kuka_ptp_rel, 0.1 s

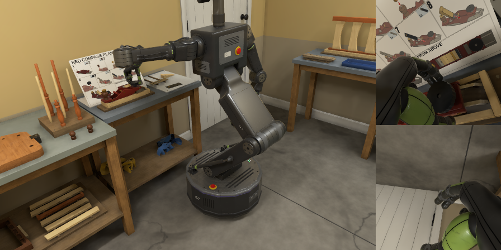R joints -11 26 -69 50 -68 -64 -11, 181 -361 435, 81 -59 4, 15 13 -98, 70, tips 15 5 124, 24 89 125, 6 90 126, -10 40 66, -22 39 60. L joints 99 73 -108 125 51 -68 75, 445 310 863, -1 0 -100, -98 -22 1, 61, tips 15 -9 125, 24 -85 125, 6 -85 126, -10 -40 66, -21 -39 60. Torso joints 342. Base. Camera -1033 1173 1443, 67 -57 -48, -68 -73 -7

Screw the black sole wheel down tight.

R: PTP_REL {A1 0.01, A2 -0.02, A3 0.00, A4 -0.05, A5 -0.01, A6 0.01, A7 0.02}
R: GRIP(69.6)
L: PTP_REL {A1 -1.22, A2 -4.05, A3 1.43, A4 -1.37, A5 1.41, A6 -8.18, A7 11.11}
L: GRIP(61.0)
